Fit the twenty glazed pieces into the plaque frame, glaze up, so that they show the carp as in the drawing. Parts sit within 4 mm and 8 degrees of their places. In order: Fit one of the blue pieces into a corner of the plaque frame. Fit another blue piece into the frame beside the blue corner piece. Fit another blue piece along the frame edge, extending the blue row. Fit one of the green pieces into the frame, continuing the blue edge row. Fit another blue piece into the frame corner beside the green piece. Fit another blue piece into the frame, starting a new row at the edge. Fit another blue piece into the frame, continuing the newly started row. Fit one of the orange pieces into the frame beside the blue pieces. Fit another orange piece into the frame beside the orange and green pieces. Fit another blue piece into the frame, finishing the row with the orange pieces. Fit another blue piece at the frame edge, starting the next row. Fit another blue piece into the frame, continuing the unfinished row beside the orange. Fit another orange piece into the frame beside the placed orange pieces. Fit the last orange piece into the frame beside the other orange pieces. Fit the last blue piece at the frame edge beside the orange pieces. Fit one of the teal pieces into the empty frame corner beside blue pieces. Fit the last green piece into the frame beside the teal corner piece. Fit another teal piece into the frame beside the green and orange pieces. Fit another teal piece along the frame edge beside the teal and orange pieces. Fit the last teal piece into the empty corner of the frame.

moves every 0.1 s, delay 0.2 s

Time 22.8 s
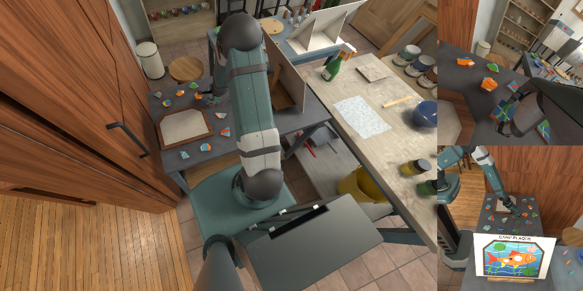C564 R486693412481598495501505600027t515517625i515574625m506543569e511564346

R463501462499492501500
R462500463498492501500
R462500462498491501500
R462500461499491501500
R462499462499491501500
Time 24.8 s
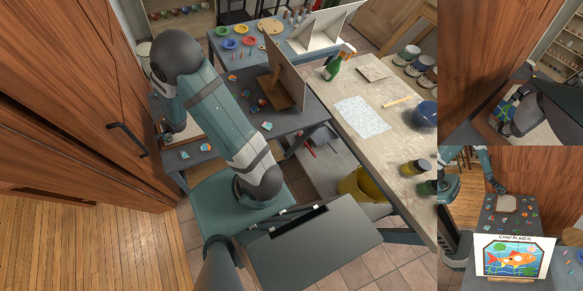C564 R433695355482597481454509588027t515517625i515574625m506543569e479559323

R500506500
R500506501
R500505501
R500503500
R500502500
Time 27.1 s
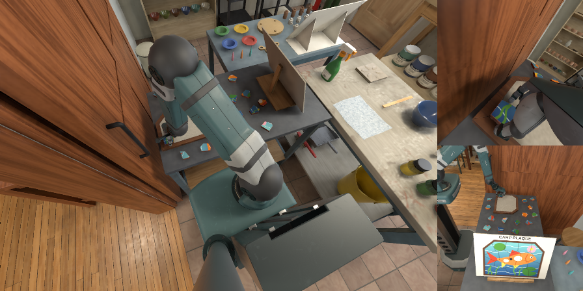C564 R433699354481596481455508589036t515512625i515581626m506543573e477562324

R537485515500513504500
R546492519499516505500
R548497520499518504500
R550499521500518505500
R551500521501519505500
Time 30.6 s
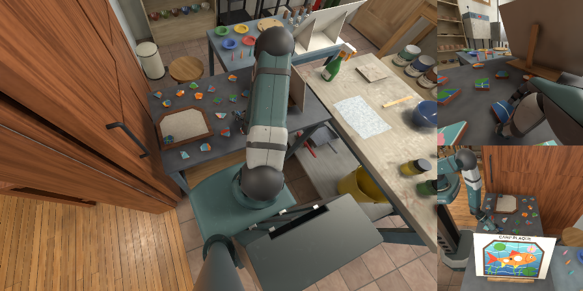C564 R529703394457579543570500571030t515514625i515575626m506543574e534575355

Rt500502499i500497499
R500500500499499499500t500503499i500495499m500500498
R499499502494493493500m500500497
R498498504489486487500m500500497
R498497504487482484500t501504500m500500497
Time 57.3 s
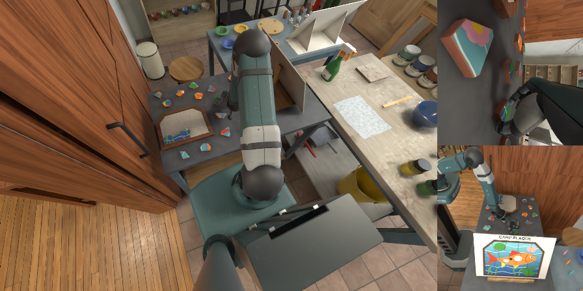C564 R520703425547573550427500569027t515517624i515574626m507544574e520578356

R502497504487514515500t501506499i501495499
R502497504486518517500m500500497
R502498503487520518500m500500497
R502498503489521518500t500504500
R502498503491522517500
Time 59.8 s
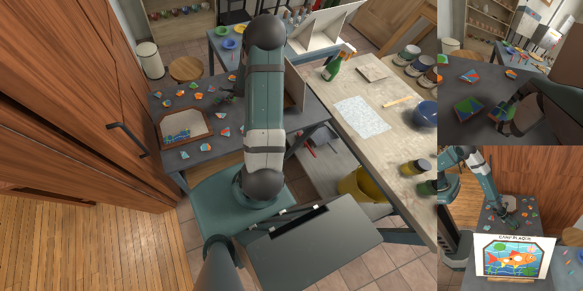C564 R515695419475597507530501595026t516518625i514573626m507544569e525566349

R463499463498489498500
R463500463498489498500
R463500463497489498500
R462500463497488498500
R462500463498487498500
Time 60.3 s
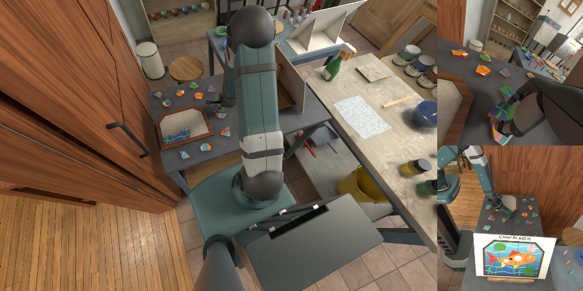C564 R499693401478598500512503599026t516518625i514573626m507544569e516559343

R463500463499487498500t499504499i501495499
R463500463498487498500
R463500463498486498500
R464501465499486498500
R470503471499489499500
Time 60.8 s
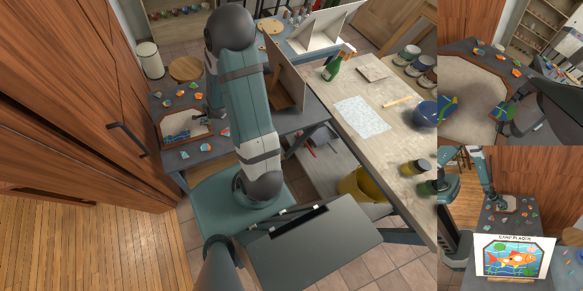C564 R479694378484598491485507599026t515517624i515573626m507544569e504555336

R478503479499492499500
R488502488
R495501495
R498500499500500500500
hold
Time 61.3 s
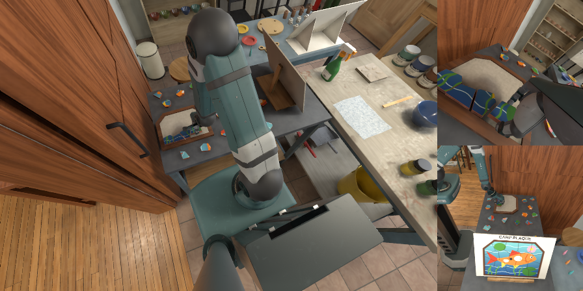C564 R468695367487598488470508595026t515517624i515572626m507544569e496555332

R499500500500500500500
R499503499500499500500
R498505499501498500500
R499506500
R500507500
R500507500
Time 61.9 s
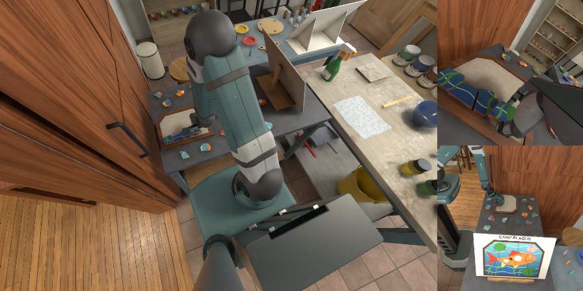C564 R467696367488598488469508595026t515517624i515572626m507544569e495556332

R499505500
R499503499
R499502499
hold
hold
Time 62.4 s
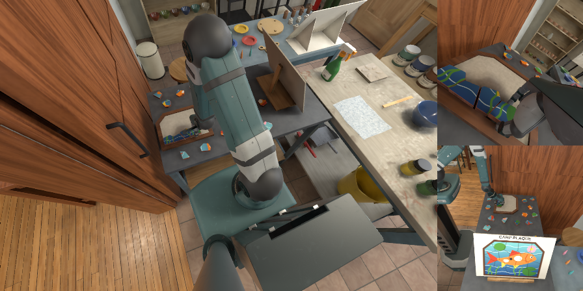C564 R467699367488599488469507595026t515517624i515572626m507544569e493559334

hold
R500500500t500502500i500498500
Rt501500500i500499500
Rt500498500i500502500
Rt500496500i500504500
Rt500494500i500508500m500500501
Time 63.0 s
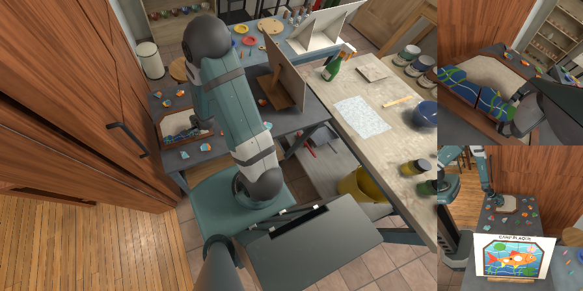C564 R467699367488599488468507595027t515517624i515573626m507544569e493559335

Rt500496500m500500503
Rt500499500i500504500m500500504
Rt501501500m500500504
hold
hold
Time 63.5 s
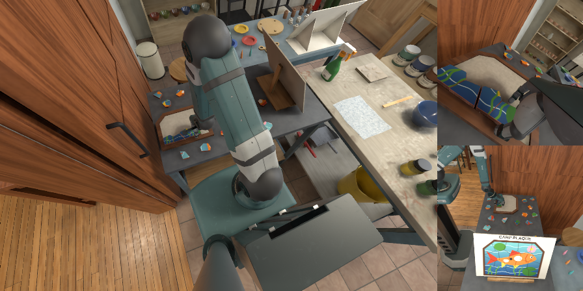C564 R467699367488599488469507595035t514512624i515581626m507544571e493559335

R501490500t500497500i500503500
R503480504500502500500
R512480519500510503500
R522486536500519507500t500499500
R528493546500523509500
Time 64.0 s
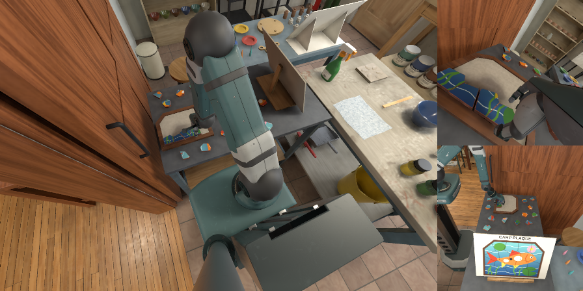C564 R467695367487598488470507595037t515511624i515583626m507544574e495555332

R530498547501523510500
R531499547502523510500
R531500548503522511500
R532502547505522511500
R532503547506521512500
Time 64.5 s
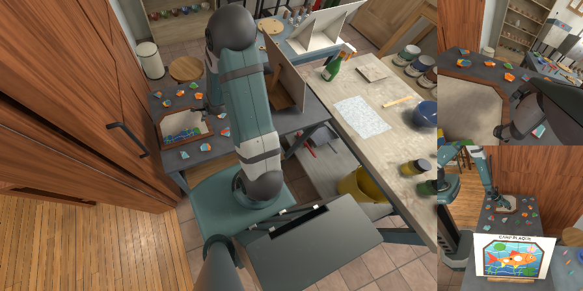C564 R480691390468595498508505600039t515510624i515584626m507544574e506556338

R531507546507520512500
R529512543508518512500
R523517532507514509500
R515519520505509506500
R508513509503504503500
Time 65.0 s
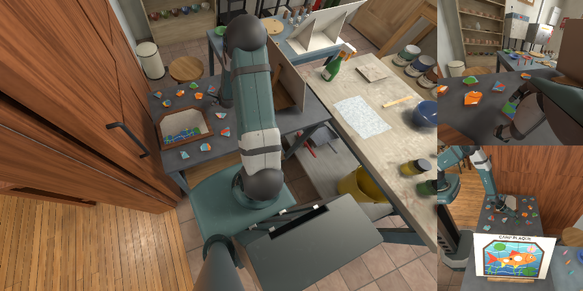C564 R494693416451584522544501590039t515510624i515584626m507544574e514567349

R504505503
hold
hold
R501505500t500505500i500496500
R501509500500501501500
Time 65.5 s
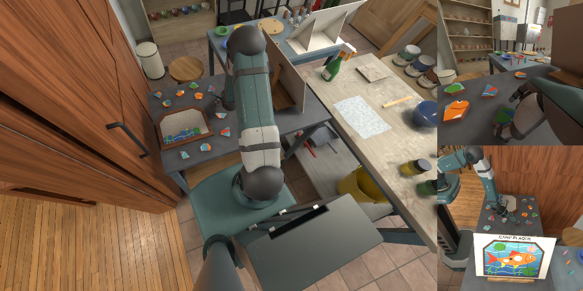C564 R498699421449580530551500586039t515510624i515584626m507544574e516574354

R501510500501501502500t500505500i500496500
R501509500501501501500t500504500i500495500
R500505500t500504500i500494500
R500502500i500494500
Rt500504500i500494500
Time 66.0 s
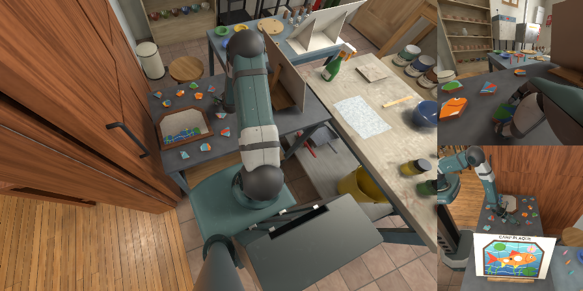C564 R498703421448579531552500586031t515515624i515579626m507544574e516578356

R500500500499499499500t501500500i500497499
R499499501496493492500t500503500i501495499m500500499
R498498503492486484500m500500497
R497498503491483481500t500505500i501495500
R497498503493481481500t499505499m500500497
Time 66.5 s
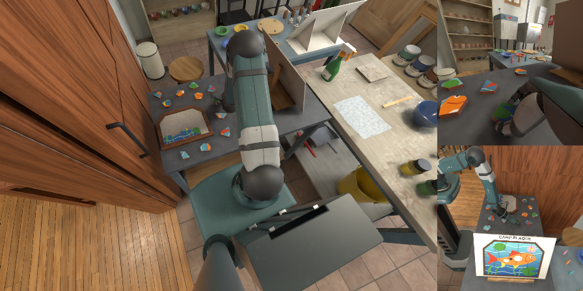C564 R498703421449581530550500586027t515516624i515574626m507544574e516577355

R497498503495480482500m500500497
R496499502496479482500
R496499501498478483500
R496499500499478483500
R496499500500478484500
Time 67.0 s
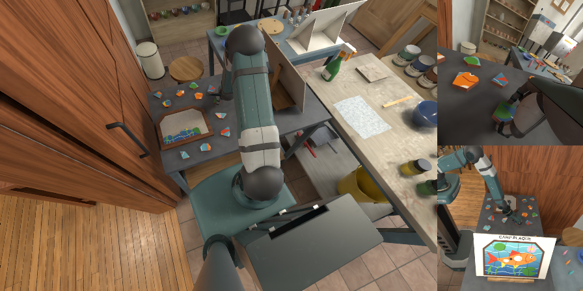C564 R498703422478597503513500599026t515517624i515573626m507544569e515573353

R496499500502478484500
R496500499504477485500t501504500
R497501498504479486500
R498501499503487491500
R499500500
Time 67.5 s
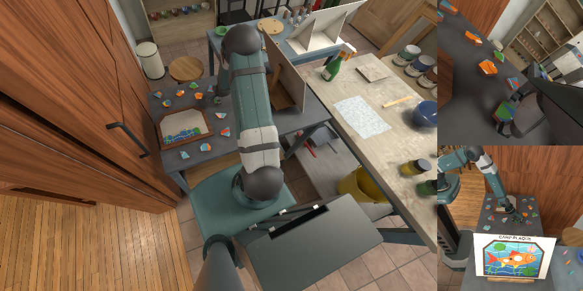C564 R497703422508600503471499596026t515517624i515573626m507544568e513573352

hold
hold
R500492500
R499484498
R495480487499500501500
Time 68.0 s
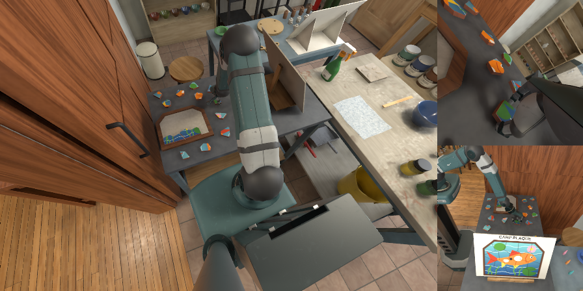C564 R497703422515599507460500592026t515517624i515573626m507544568e512573352

R491480474497499501500
R487485464497499501500
R485492458496499502500
R484497456496499502500
R483499455496498502500
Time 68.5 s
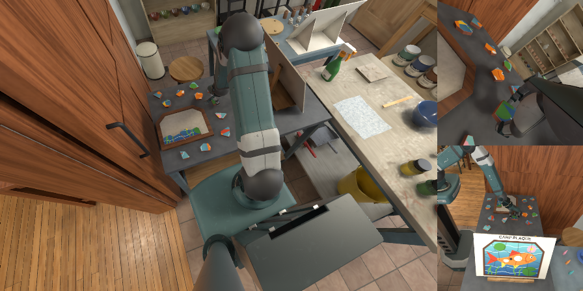C564 R493694412513599504459501591026t515517624i515573626m507544568e511563345

R483500455496498502500
R483500455496497502500
R483500456496497501500
R484502458496496501500
R486503466497497501500
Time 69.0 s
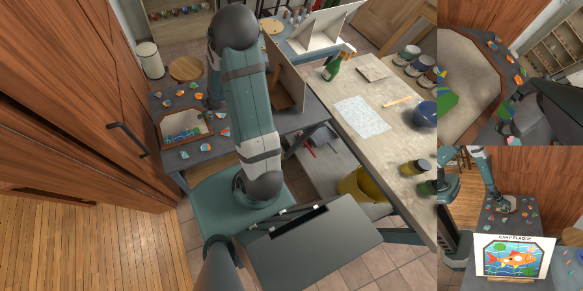C564 R485693387510600498455506589026t515517624i515573626m507544568e506555337

R489503476498498501500
R493502487
hold
R499500499499500500500
hold
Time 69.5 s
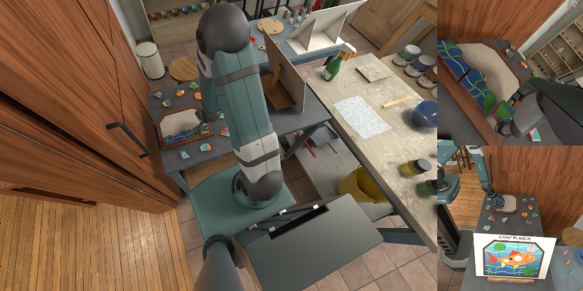C564 R479694372508600495451509587026t515517624i515573626m507544568e501553333

hold
R500503500501500500500
R500506499
R500507499501500501500
R500507500
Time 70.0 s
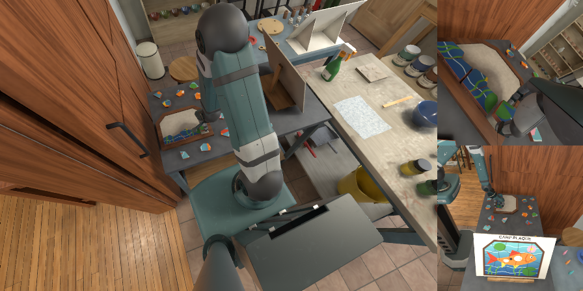C564 R479695371508600494451509587026t515517624i515573626m507544568e501554333

R500507500
R500506500
R500505499
R500503499
hold
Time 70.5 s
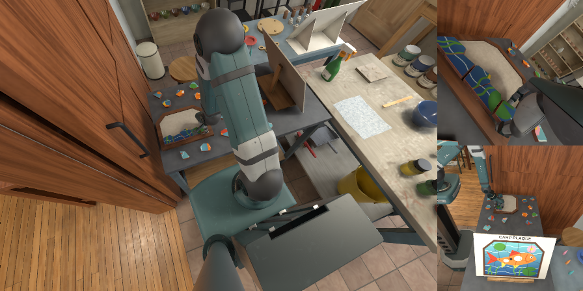C564 R478699371507600495451508587026t515517624i515573626m507544568e499557336

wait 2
Rt501502500i500498500
Rt500501500i500499500
Rt500498500i500502500
Rt500496500i500504500
Rt499493500i500509500m500500502
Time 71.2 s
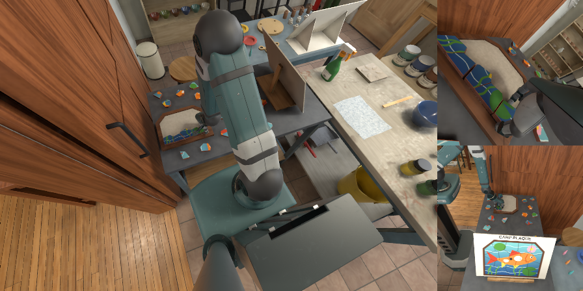C564 R478699371507600495451508587027t516516624i515574626m507544568e499558336

Rt500496500i500507500m500500504
Rt500499500i500504499m500500504
Ri500500499m500500503
Rm499500502
Rt500501500
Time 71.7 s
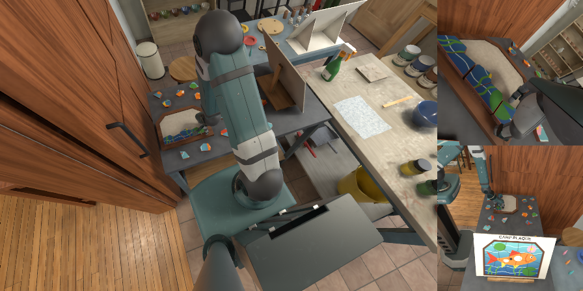C564 R478699371507600495451508587036t515511624i515582626m507543572e499558336

Rm500500501
Rm500500501
hold
R500495500t500497500i500504500
R501485501
R502480513500505502500i500503500
R505483533498514505500
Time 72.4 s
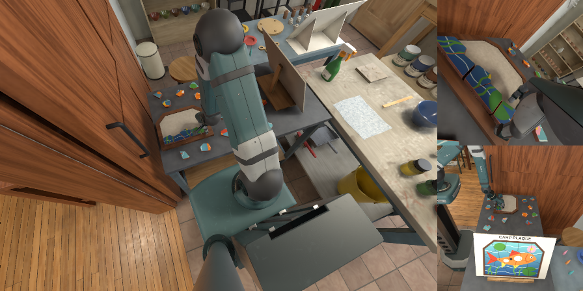C564 R478698371507600495451508587037t515511625i515583625m506543574e499557336

R508489548498520508500
R509494554499522509500
R509498554499521510500
R510500554500521510500
R511500554501520511500
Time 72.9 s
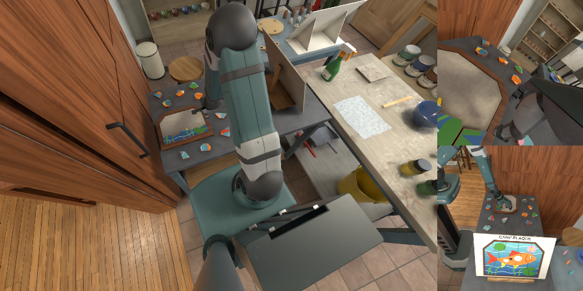C564 R481691392493599492478506597039t515510624i515585625m506543574e505555336

R511500554503520511500
R511501553503519512500
R510502553504519513500
R510505553506519513500
R510510551507518514500
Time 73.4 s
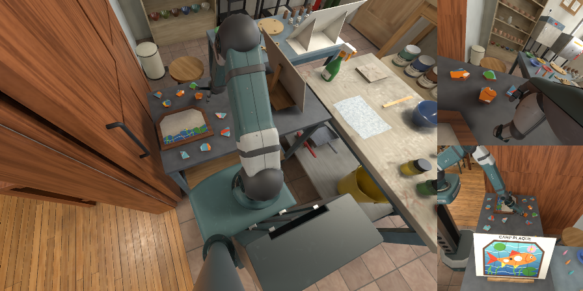C564 R485691421470596501515503599039t515510624i515585625m506543574e510564346

R509515542506514512500
R507519528505509508500
R504516515503505505500
R502508505502502502500
hold
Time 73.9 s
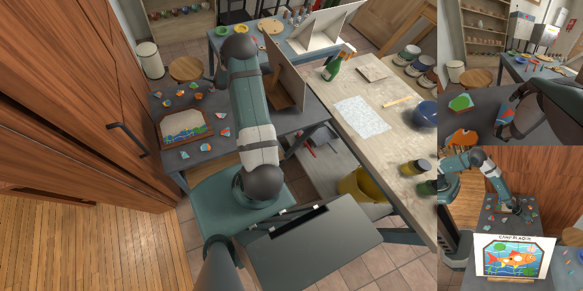C564 R487698443454587519539501592039t515510624i515585625m506543574e512580356

hold
hold
R501505500t500505500i500494500
R501509500
R500510500t500505500
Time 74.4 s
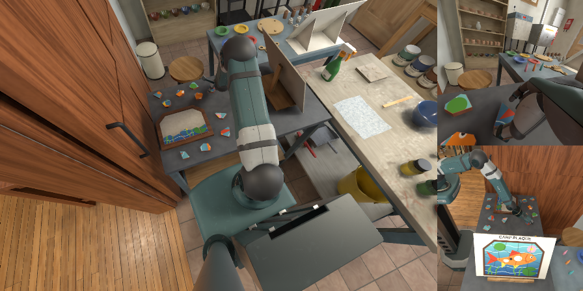C564 R488699444454586520540500592039t515510624i515585625m506543574e512582357

R500509500t500504500i500495500
R500505500t500503500i500495500
Rt500503500i500495500
Rt500499500i500500501
R500500500499499499500t500503500i500497500m500500499
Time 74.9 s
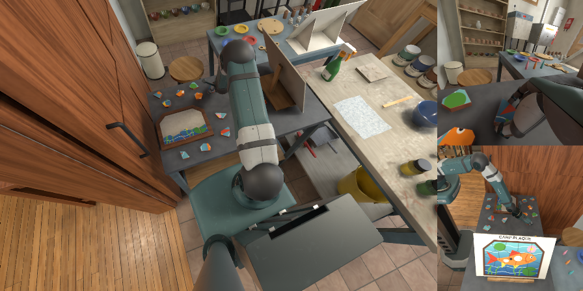C564 R488703444454586520540500592029t515516625i515576625m506543574e512586358

R499500501497493493500m500500497
R497499502495486486500t500505499i500495499
R497499502495482483500m500500497
R497499502496482484500t500505499i500496499m500500497
R498499501498488490500
Ri501496500m500500498
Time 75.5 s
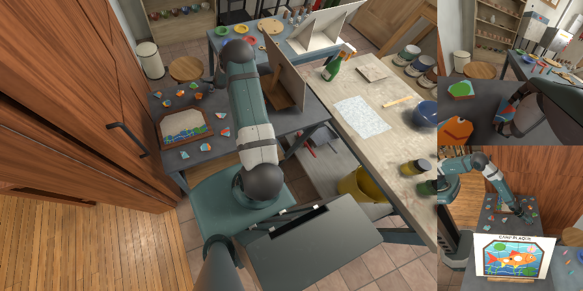C564 R488703444464593510527500596028t515517624i515575625m506543572e512585358

Rt500504500
hold
R500499500t500505500i500494499
R500495500499497498500t500506499i500493499m500501498
R498489499499495496500t501507499
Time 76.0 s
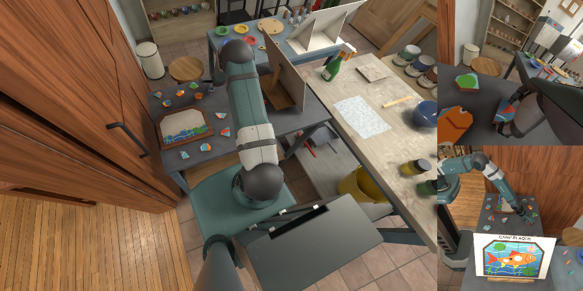C564 R487703444475597504513500599027t515517624i515575626m506544568e511586358

R494482493499496498500t500508499i501493499m500500497
R488479484499498500500m500500498
R480483473498498502500
R473490465497498502500
R470495461497497502500
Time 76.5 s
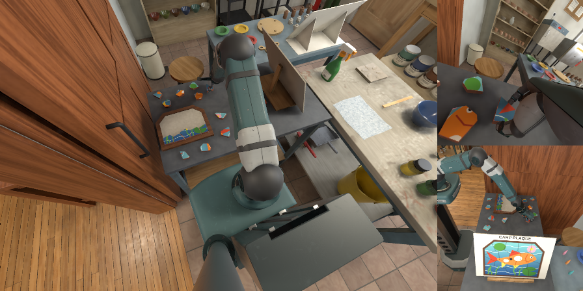C564 R485696441478598501507501600026t515518624i515574625m506544565e510579355

R468498460497497503500
R468500459496497503500
R468500459496496502500
R468500460497496502500
R468500460497496502500
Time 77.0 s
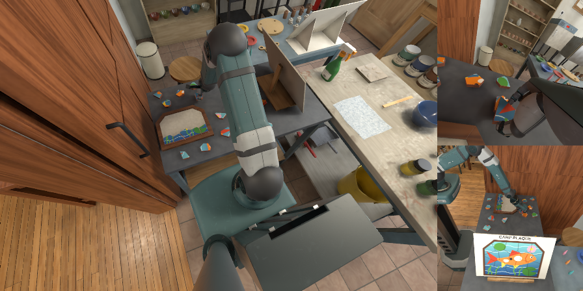C564 R470693420474596495502506600026t515518624i515574625m506544565e503569347

R468500459496496502500
R467500459496495502500
R467500459496495501500
R468500459496495501500
R468500460497495501500
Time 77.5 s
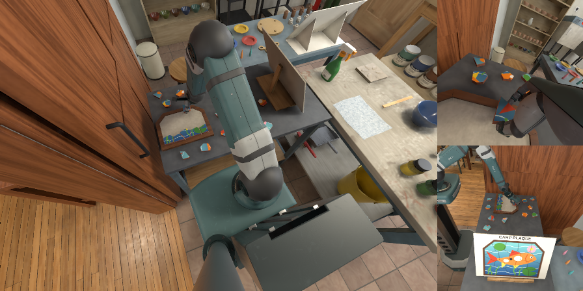C564 R453693398471595487494512599026t515518624i515574625m506544565e494564339

R467501460497494501500
R468501460497494501500
R469501461497495501500
R475502468497496501500
R482503477498496500500
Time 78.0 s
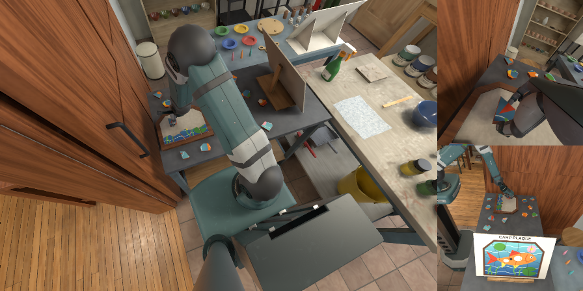C564 R438694379471593479484517597026t515518624i515574625m506544565e484562331

R489502487
hold
hold
hold
hold
